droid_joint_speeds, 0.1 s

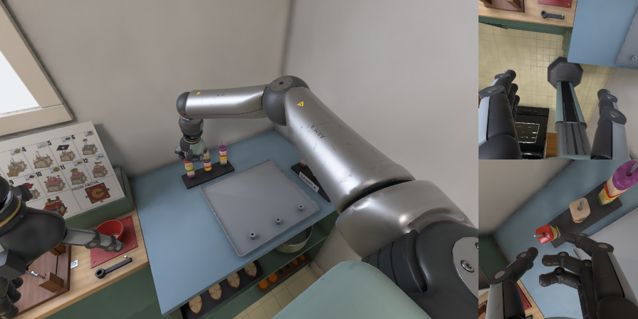R joints 98 21 -118 61 -56 2 -103, 761 -213 173, 37 -3 -93, -52 -84 -18, 10, tips 0 -43 145, 23 17 147, 0 -15 123, -23 -20 110. L joints 138 34 -112 130 -69 34 -85, 389 134 365, 0 0 -100, 0 -100 0, 126, tips 0 76 145, 23 -74 147, 0 -74 147, -23 -74 147. Torso joints 845. Base. Head -32 42. Camera 127 -44 728, 63 -39 -67, -53 -85 0

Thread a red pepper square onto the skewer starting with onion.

[0.19, 0.31, -0.08, 0.22, 0.15, 0.28, -0.69, 0.92, 0.000, 0.000, 0.000, 0.000, 0.000, 0.000, 0.000, 0.000, 0.000, 0.000, 0.000, 0.000, 0.00, 0.00, 0.00, 0.00, 0.00, 0.00, 0.00, 0.00, 0.000, 0.000, 0.000, 0.000, 0.000, 0.000, 0.000, 0.000, 0.000, 0.000, 0.000, 0.000, 0.000, 0.000, 0.000, 0.00, 0.00, 0.00]
